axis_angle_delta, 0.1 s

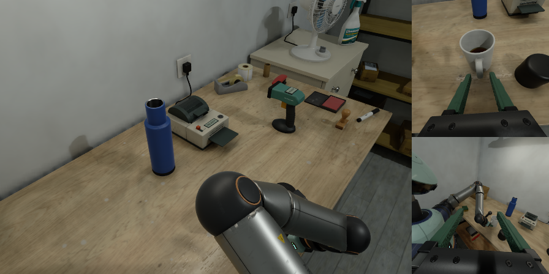R 282 -88 420, 1 98 -18, 100 0 4, 80. L 416 272 52, 52 52 -68, 71 -71 0, 43. Camera 25 432 672, 78 -5 -63, -7 -100 0

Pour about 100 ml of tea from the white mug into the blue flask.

right position: 0.0 0.0 0.0
left position: 0.9 0.9 -1.5; rotation: 0.03 -0.19 -0.98 0.5; gripper: 3.0
